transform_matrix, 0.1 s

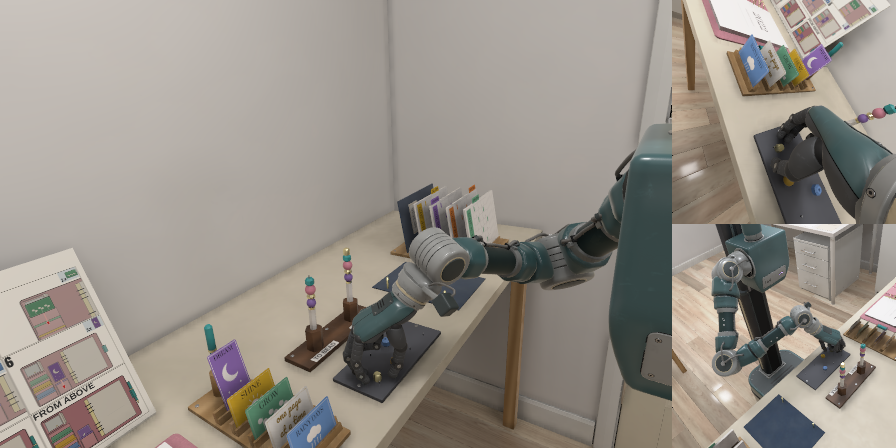R 423 -1 15, 1 0 -100, 76 65 1, 31, tips 15 24 124, 24 70 125, 6 70 125, -10 40 66, -22 39 59. Base. Camera 91 488 480, 60 -74 -32, -79 -61 -8
matrix: -0.650 0.760 0.013 0.423 0.760 0.650 -0.003 -0.001 -0.011 0.008 -1.000 0.015; gripper: 0.031; thumb: 0.015 0.024 0.124; index: 0.024 0.070 0.125; middle: 0.006 0.070 0.125; ring: -0.010 0.040 0.066; little: -0.022 0.039 0.059
base: 0.000 0.000 0.000

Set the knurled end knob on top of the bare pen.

matrix: -0.650 0.760 0.013 0.423 0.760 0.650 -0.003 -0.001 -0.011 0.008 -1.000 0.014; gripper: 0.030; thumb: 0.015 0.026 0.124; index: 0.024 0.067 0.125; middle: 0.006 0.068 0.125; little: -0.021 0.039 0.059
